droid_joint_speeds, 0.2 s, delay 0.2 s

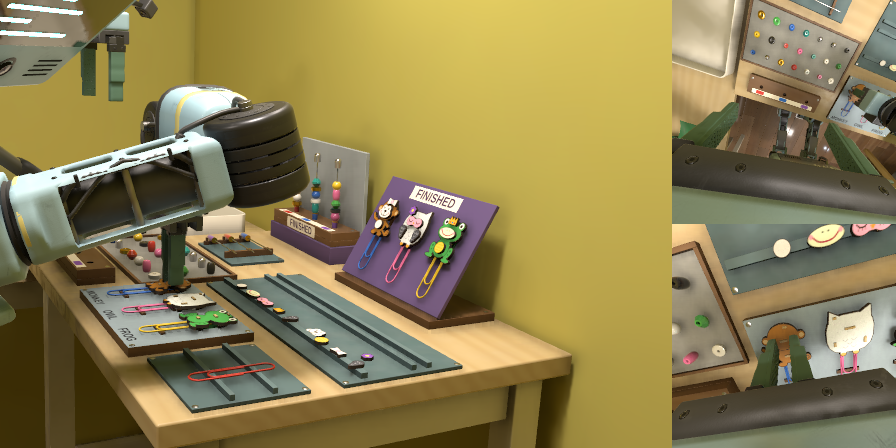R joints 145 22 -93 110 -74 88 -87, 444 -43 24, 0 0 -100, -10 -99 0, 15. L joints 168 38 -84 96 128 -115 68, 426 193 264, 0 0 -100, 0 -100 0, 110. Torso joints 236. Base. Camera -38 -1115 346, 57 80 -20, 82 -57 5

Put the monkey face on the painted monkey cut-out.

[0.00, 0.00, 0.00, 0.00, 0.00, 0.00, 0.00, 0.86, 0.00, 0.00, 0.00, 0.00, 0.00, 0.00, 0.00, 0.00, 0.000, 0.000, 0.000, 0.00]
